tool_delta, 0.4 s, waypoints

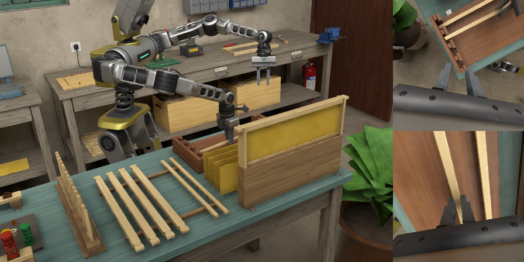R 101 747 1491, 7 100 4, 48 0 -88, 13. L 279 561 1701, -5 96 -29, -98 0 20, 30. Base. Camera 801, -3 42 91, 100 6 0

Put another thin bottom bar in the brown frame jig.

R500499518500491500487 L500500500 B500500500
